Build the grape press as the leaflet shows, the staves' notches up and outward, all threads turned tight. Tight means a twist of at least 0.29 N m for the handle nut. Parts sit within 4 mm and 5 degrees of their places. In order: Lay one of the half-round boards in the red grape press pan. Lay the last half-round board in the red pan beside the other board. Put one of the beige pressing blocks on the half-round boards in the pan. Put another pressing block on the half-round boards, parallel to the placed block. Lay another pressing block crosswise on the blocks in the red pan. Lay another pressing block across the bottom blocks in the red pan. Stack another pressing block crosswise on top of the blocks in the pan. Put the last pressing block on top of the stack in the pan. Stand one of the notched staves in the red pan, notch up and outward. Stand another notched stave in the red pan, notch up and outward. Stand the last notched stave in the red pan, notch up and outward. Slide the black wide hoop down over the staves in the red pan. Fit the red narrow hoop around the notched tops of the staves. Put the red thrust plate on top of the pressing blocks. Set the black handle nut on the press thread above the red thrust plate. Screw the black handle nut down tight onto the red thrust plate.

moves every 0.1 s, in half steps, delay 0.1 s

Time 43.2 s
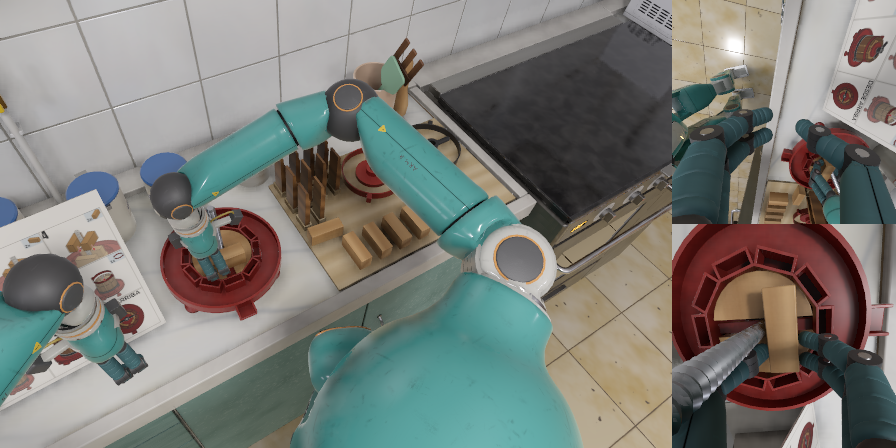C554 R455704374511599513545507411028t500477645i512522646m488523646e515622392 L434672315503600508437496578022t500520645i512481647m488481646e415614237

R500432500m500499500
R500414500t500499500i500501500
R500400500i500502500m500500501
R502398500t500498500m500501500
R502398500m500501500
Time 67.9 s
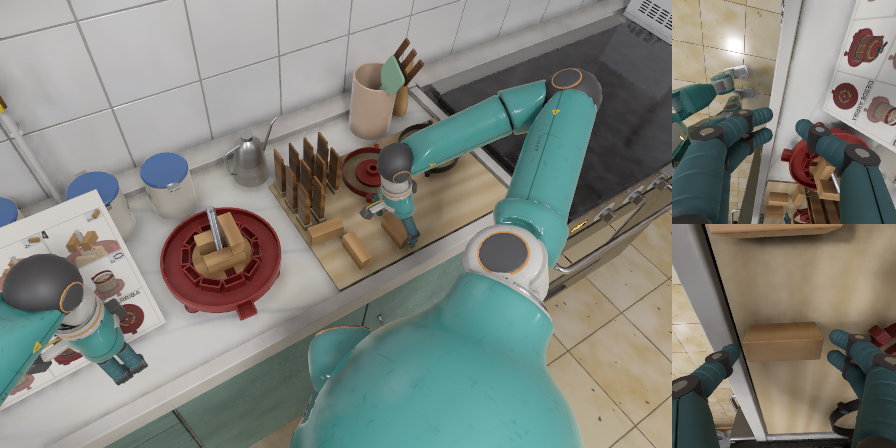C554 R550717406518598511447500585089t500446646i512553647m488552647e604621403 L434672315503600508437496578022t500520645i512481647m488481646e415613237

R500512500
hold
hold
R500488500
R500474500
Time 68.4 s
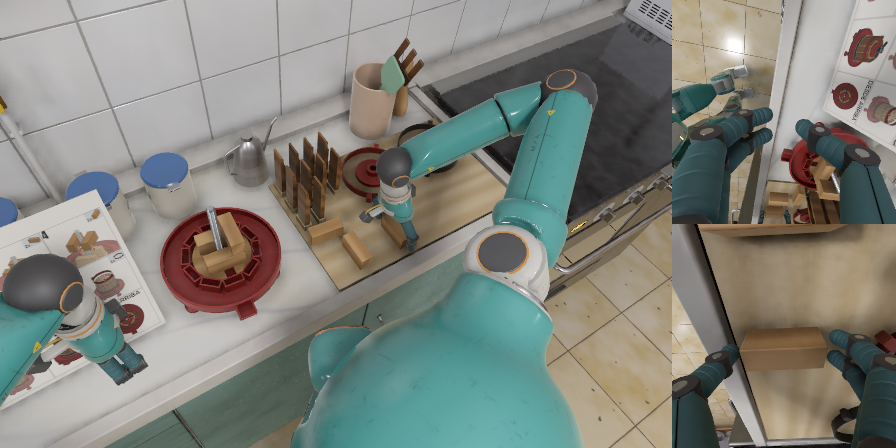C554 R550719406518598511447500585089t500446646i512553647m488552647e603623404 L434672315503600508437496578022t500520645i512481647m488481646e415613237

R500464500500500502500
R500462498
R500468498
R500476500
R500486500
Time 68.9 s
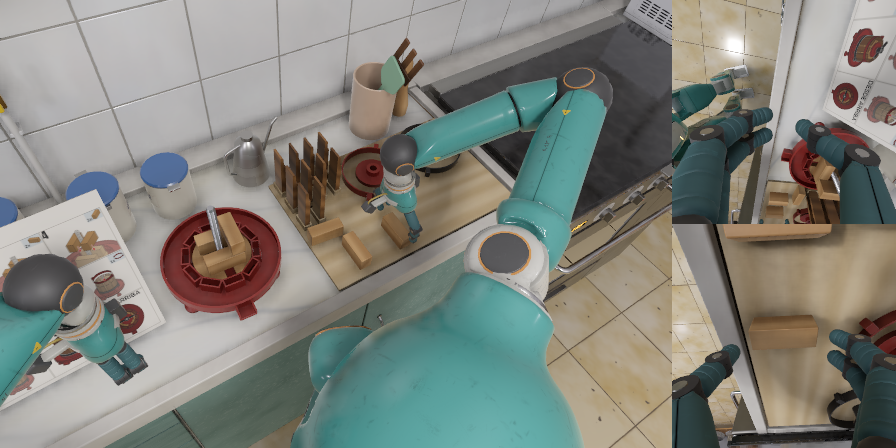C554 R550710406517598511448500585089t500446646i512553647m488552647e606619402 L434672315503600508437496578022t500520645i512481647m488481646e415613237

hold
R500500500
hold
R500504500
R500516502
R502528502498502500500
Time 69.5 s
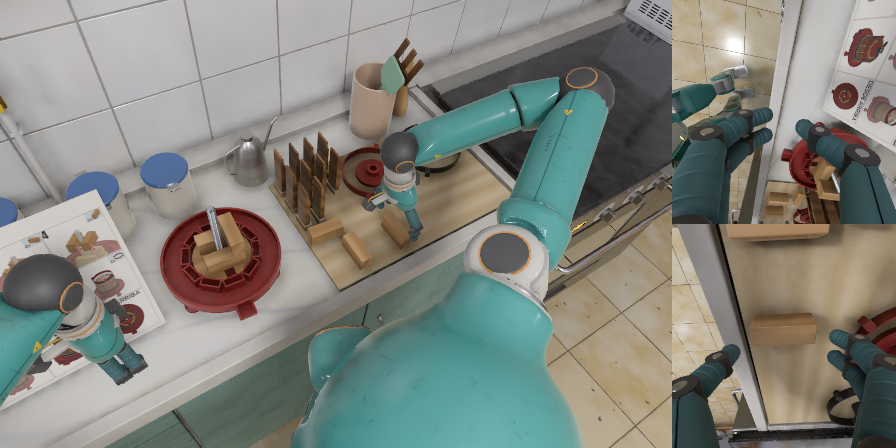C554 R550709406517598511447500585089t500446646i512553647m488552647e607619401 L434672315503600508437496578022t500520645i512481647m488481646e415613237

R502536502
R502536500
R500530500
R500524500
hold
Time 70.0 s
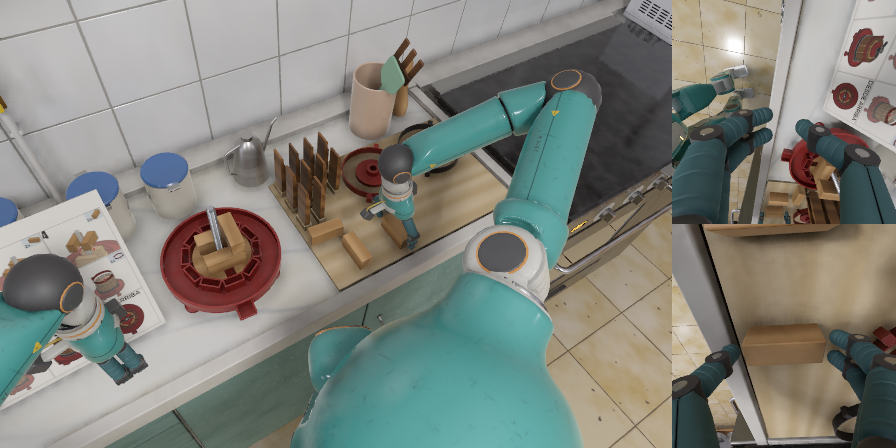C554 R550718406518598510448501586089t500446646i512553647m488552647e604622403 L434672315503600508437496578022t500520645i512481647m488481646e415613237

R500504500
hold
hold
R500488500
R500474500
R500466500
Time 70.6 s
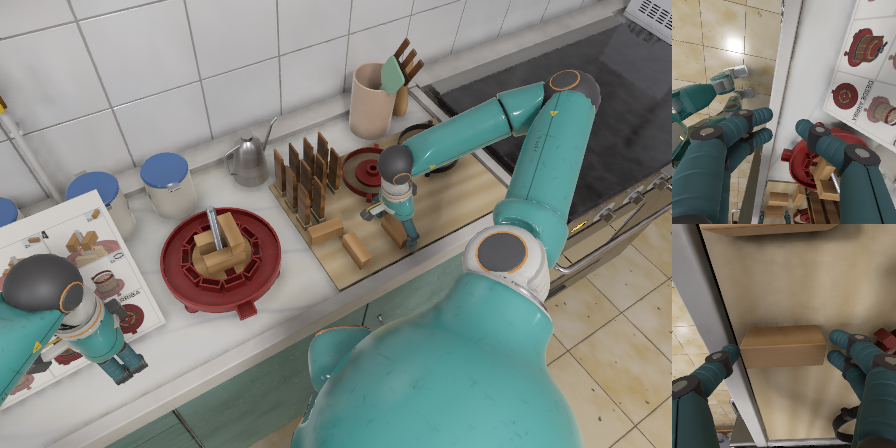C554 R550718406518598510448501586089t500446646i512553647m488552647e604622404 L434672315503600508437496578022t500520645i512481647m488481646e415613237

R500464500502498500500
R500468500
R500474498
R500486500
hold
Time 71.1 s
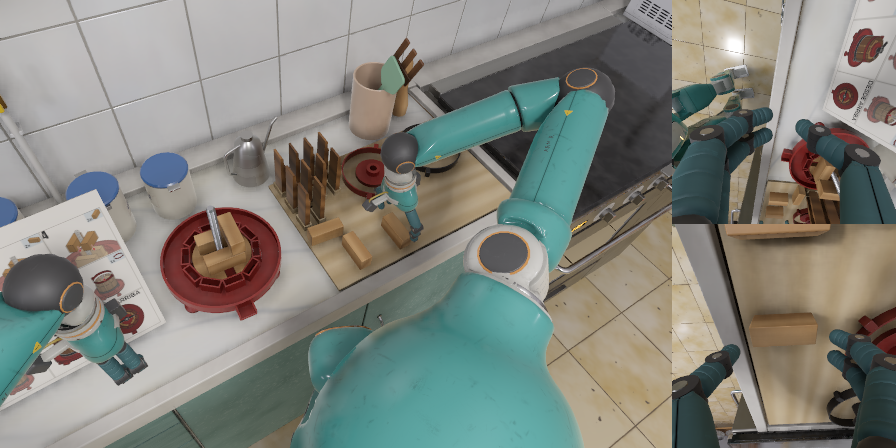C554 R550709406517598511447500585089t500446646i512553647m488552647e607619401 L434672315503600508437496578022t500520645i512481647m488481646e415613237

hold
hold
R500514500
R500530500500500498500
R500536500
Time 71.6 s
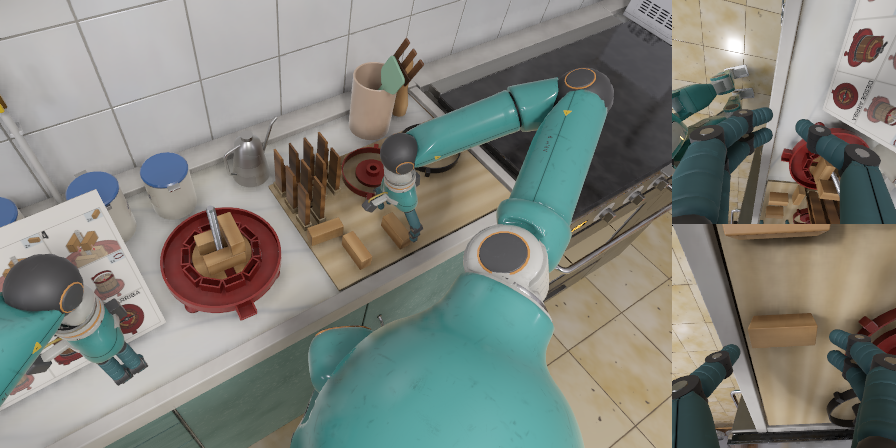C554 R550711406517598511447500585089t500446646i512553647m488552647e607620401 L434672315503600508437496578022t500520645i512481647m488481646e415613237

R500536500
R500530500500502500500e487506510
R500522498e487504508
R500512500e496502503
Re500502500
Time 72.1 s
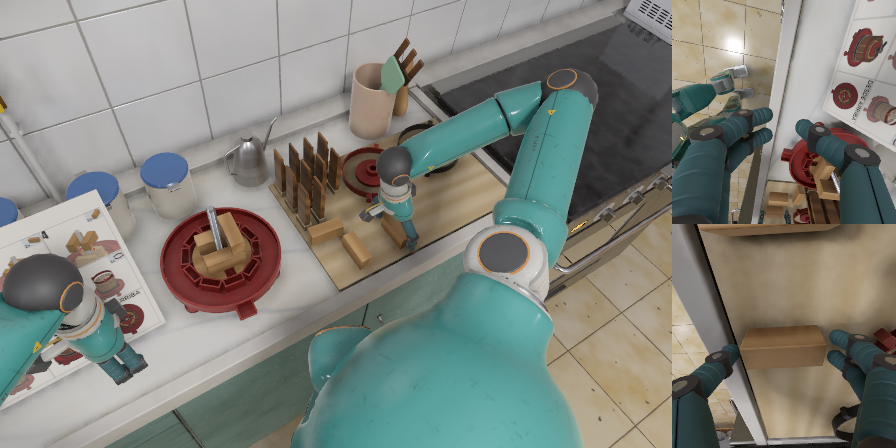C554 R550719406518598511448500585089t500446646i512553647m488552647e603622404 L434672315503600509437495578022t500520645i512481647m488481646e415613237

hold
hold
Rt500505500i500497500m500497500
Rt500513500i500489500m500489500
Ri500489500m500489500
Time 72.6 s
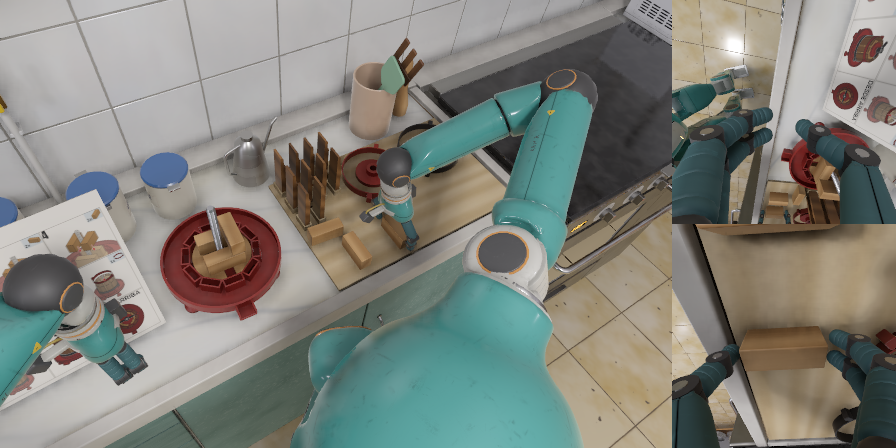C554 R550719406518598511448500585085t500449646i512551647m488551647e603622404 L434672315503600508437496578022t500520645i512481647m488481646e415613237

Ri500489500m500489500
Rt500499500i500498500m500497500
Rt500511499i500490499m500490499
Rt500523496i500483498m500482498
Rt500527495i500481497m500480497
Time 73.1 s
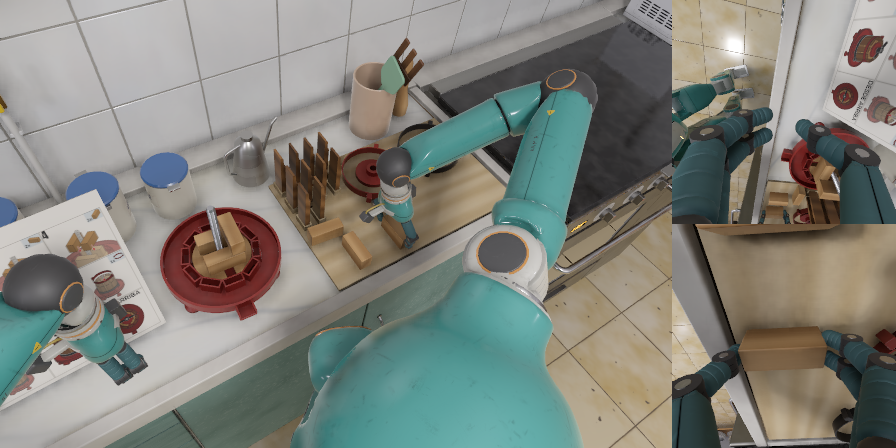C554 R550719406518598511448500585074t500454646i512544647m488544647e603622404 L434672315503600508437496578022t500520645i512481647m488481646e415613237

R500496500t500530494i500477497m500476497
R500480500i500476496
R498464500m500476496
R488462497
R477462491
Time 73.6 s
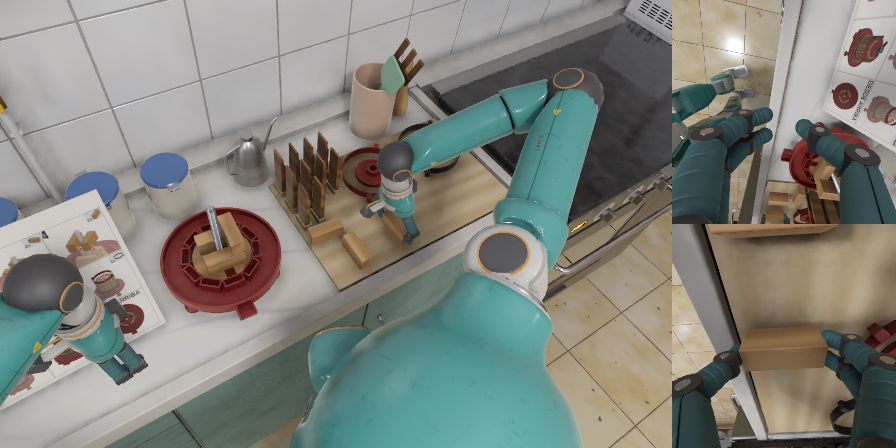C554 R550714406518598511448500586072t500455646i512544647m488544647e604621403 L434672315503600508437496578022t500520645i512481647m488481646e415613237

R453456486
R434446482
R422440478498502500500
R414434476e427488523
R414434476500502500500e421480519
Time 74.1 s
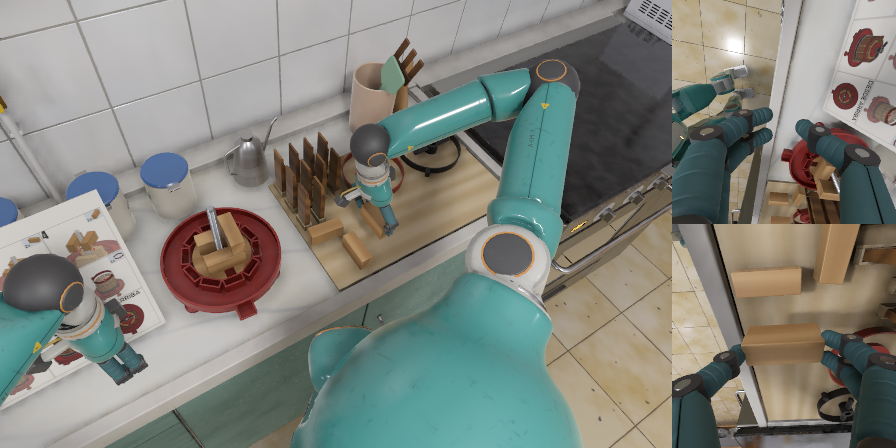C554 R534701402518598510449501586072t500455646i512544646m488544646e595620407 L434672315503600508437496578022t500520645i512481647m488481646e415613237

R414434476
R414432476
R415434474498502500500
R416434476
R414434476
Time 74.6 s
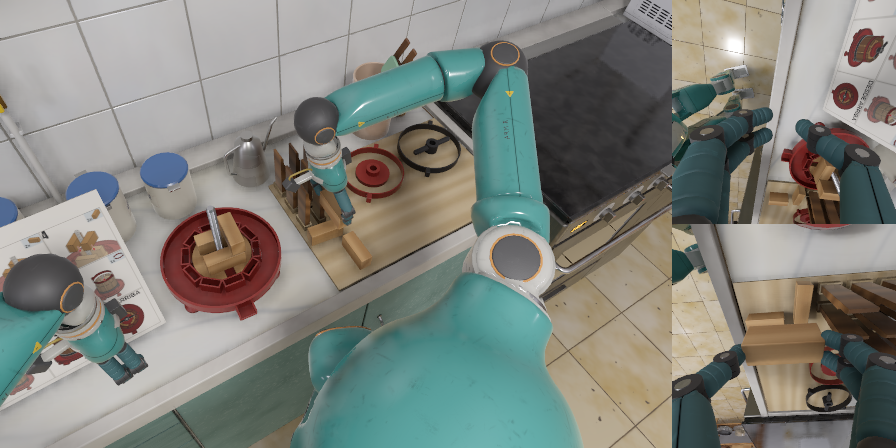C554 R511682395519598510450501587072t500455646i512544646m488544646e573615410 L434672315503600508437496578022t500520645i512481647m488481646e415613237

R414434476
R414434476500502500500
R412438475e415472474
R408442475e411472467
R404452474e410480463
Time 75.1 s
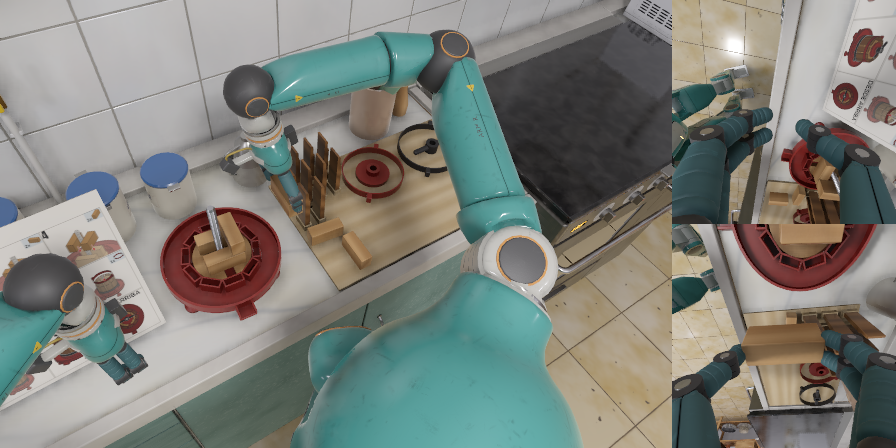C554 R487665389519598510451501587072t500455646i512544646m488544646e550609406 L434672315503600508437496578022t500520645i512481647m488481646e415613237

R401466472500502500500e407490456
R397478471
R395490469500502502500e407494438
R403504472e415494433
R416510478502502502500 L500500500
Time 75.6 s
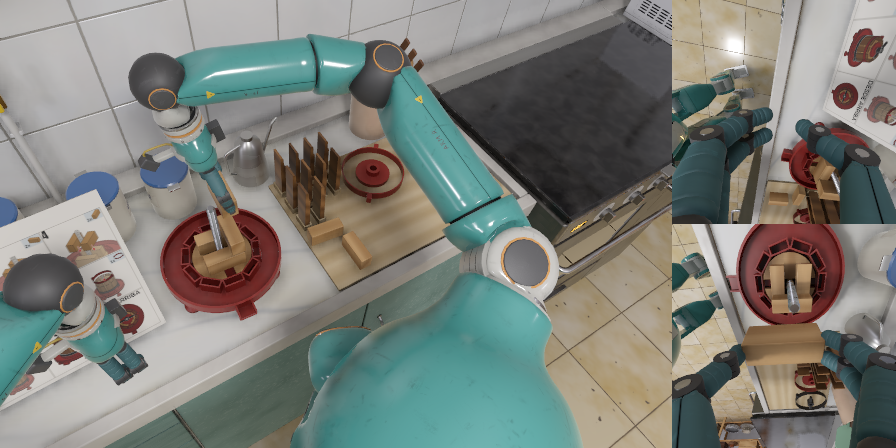C554 R459658381519598509453501588072t500455646i512544646m488544646e524606393 L434673315503600508437496578022t500520645i512481647m488481646e415614237

R443534485
R470566494
R488588501
R496598502
R500590500
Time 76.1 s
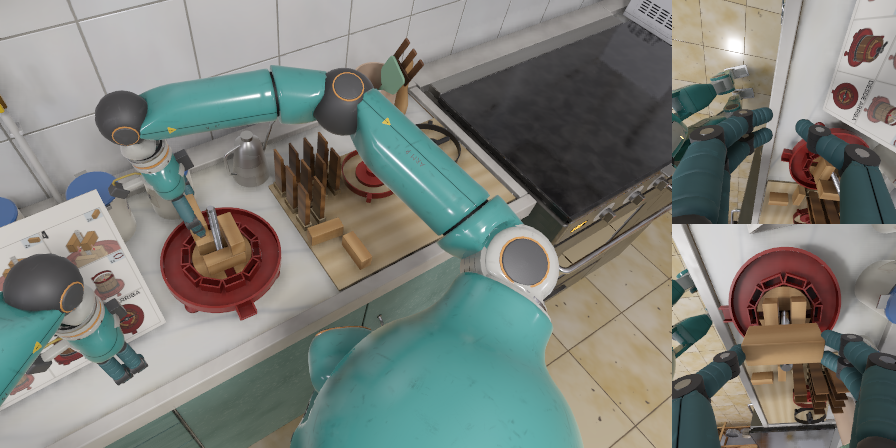C554 R448673378519598510453500588072t500455646i512544646m488544646e511612385 L434672315503600508437496578022t500520645i512481647m488481646e415613237

R500570498
R500550500
R500538500
R500520500
hold
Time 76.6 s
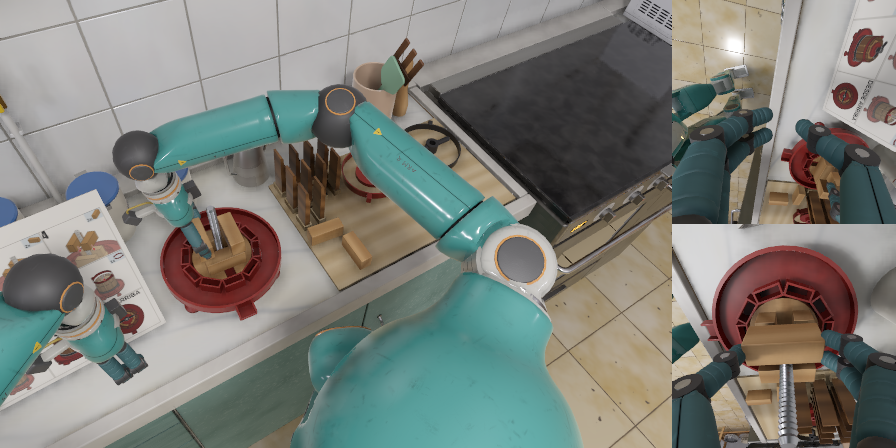C554 R449689378519598510453500588072t500455646i512544646m488544646e510621387 L434672315503600508437495578022t500520645i512481647m488481646e415613237

hold
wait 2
R503510504500502498500
R507520507500504496500
R505522507
R502516502
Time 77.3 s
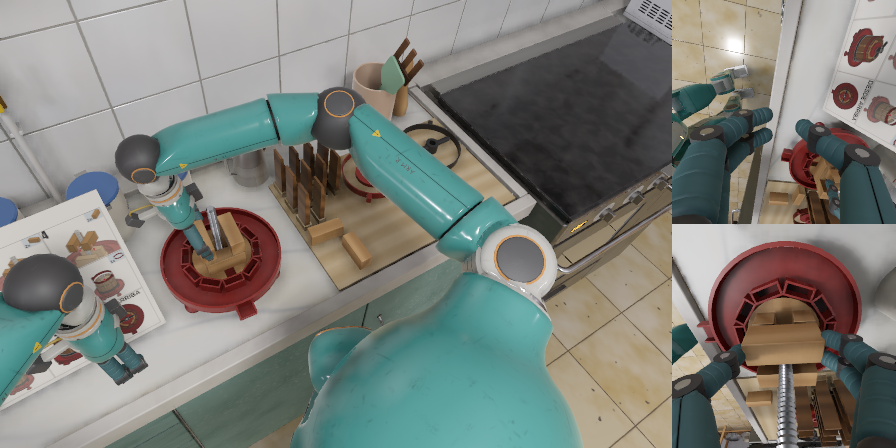C554 R449691379520598510454500589072t500455646i512544646m488544646e510623388 L434672315503600508437496578022t500520645i512481647m488481646e415613237

R502510500
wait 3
Rt500515498i500488499m500488499
Rt500501500i500500501m500500501
Rt500499500i500502500m500502500
Rt500498500i500503500m500503500
Rt500497500i500503500m500503500
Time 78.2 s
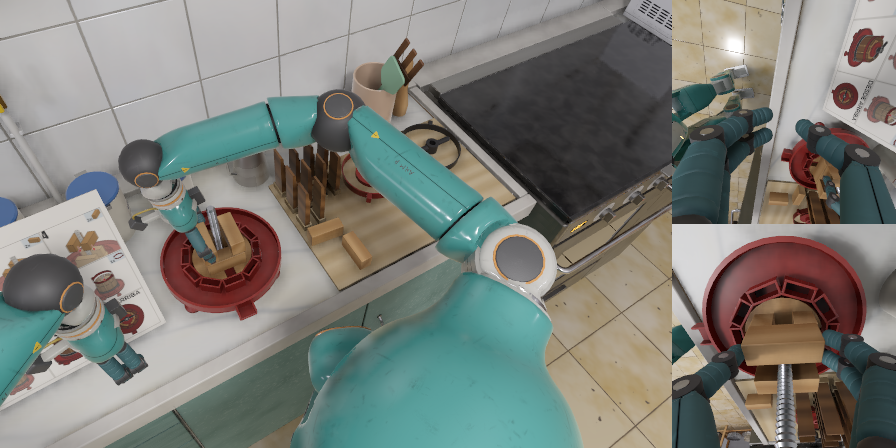C554 R450694379520597510455500589076t500453646i512546647m488546647e510624388 L434672315503600508437496578022t500520645i512481647m488481646e415613237

Rt500495500i500505500m500505500
hold
hold
hold
hold
R500494500
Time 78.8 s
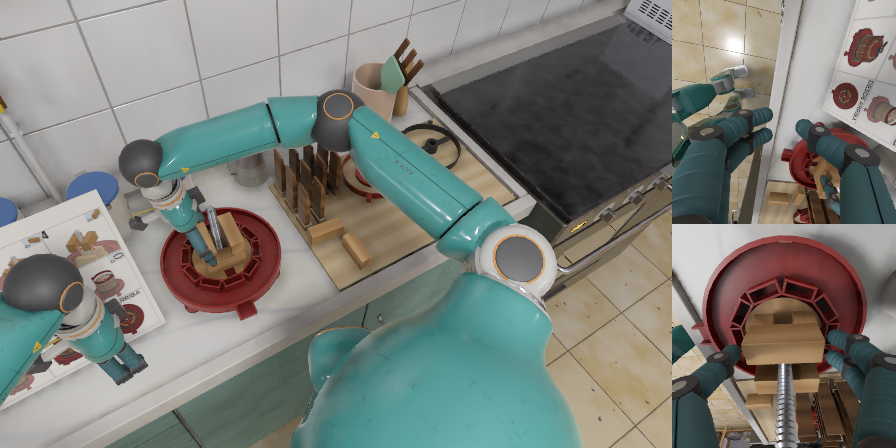C554 R450694379520597510455500589086t500448646i512551647m488551647e510624388 L434672315503600508437496578022t500520645i512481647m488481646e415613237

R500484500
R500476500
R500478500
R500484500
hold
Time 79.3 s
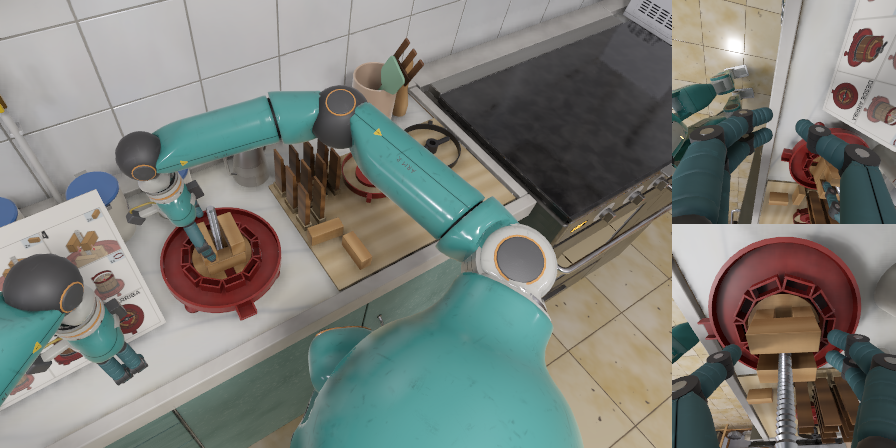C554 R450690379520597510455500589086t500448646i512551647m488551647e511622388 L434672315503600508437496578022t500520645i512481647m488481646e415613237

hold
hold
R498480500t500511500i500492500m500492500
R498456500t500515500i500488500m500488500e503470494
R500426500502500502500i500488500m500489500
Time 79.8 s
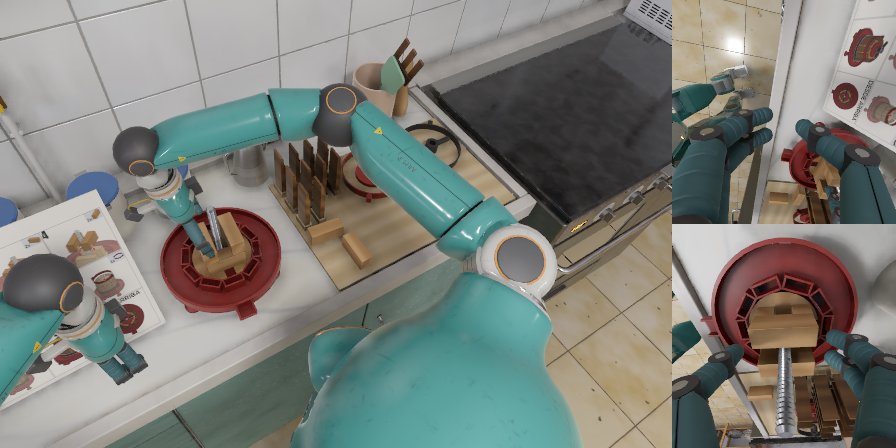C554 R450686379520597510455500589077t500453646i512547647m488547647e511621388 L434672315503600508437496578022t500520645i512481647m488481646e415613237

R506410501502502500500t500505500i500488500m500488500
R522408505502512502500t500503500i500488500m500488500
R543426511502524504500t500511500i500488500m500488500
R570456519503538508500t500505499i500498499m500498499
R592484525507552511500t500514497i500491498m500492498
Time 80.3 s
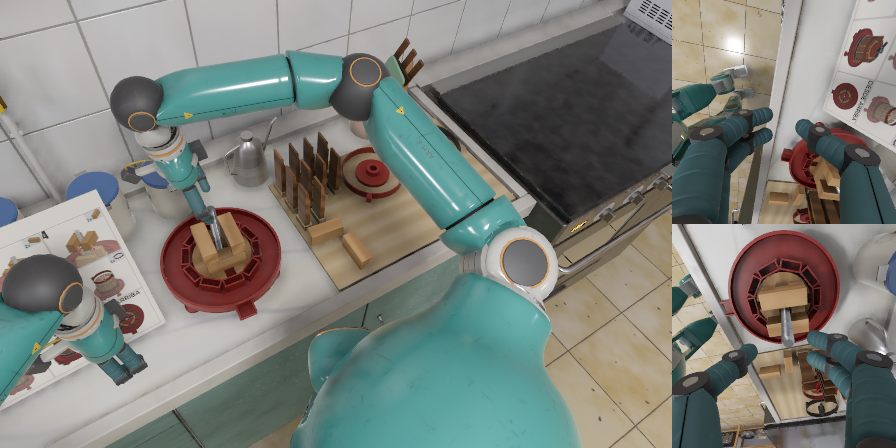C554 R456665381518598509466497594046t500467646i512529647m488530647e517609389 L434672315504600509437496578022t500520645i512481647m488481646e415614237

R602514526505558511500t500504500i500497500m500497500
R602534524503558510500t500508499i500493499m500493499e609492551
R594552523503554510500t500499501i500501501m500500501
R588560521503552510500t500498501
R584570520501550508500
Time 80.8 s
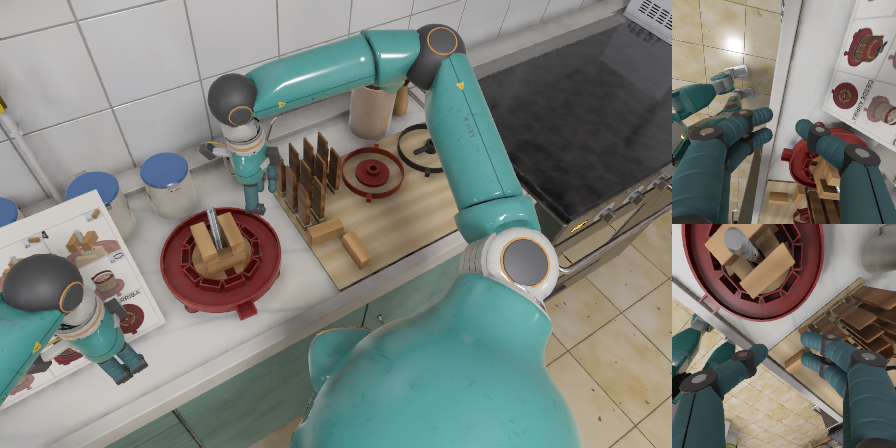C554 R482672387511599507517492598033t500475645i512525646m488525646e544605403 L434672315503600509437495578022t500520645i512481647m488481646e415614237

R582572522499548508500
R582572522499548508500
R582570522499548506500
R580570520499548506500
R580572520499548506500e581518500
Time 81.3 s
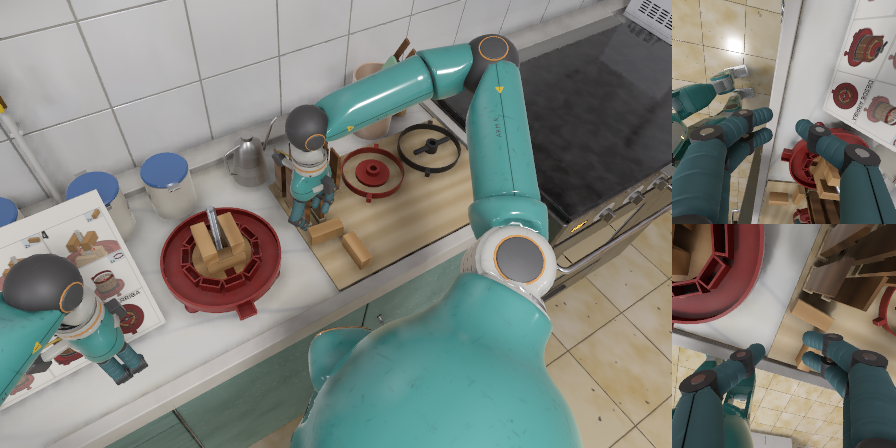C554 R504692393506600503559494581037t500472646i512526647m488526647e568612410 L434672315504600509437496578022t500520645i512481647m488481646e415614237

R578568520499546506500
R572560519499540506500
R555548515498532504500
R535532510498522504500
R517516506
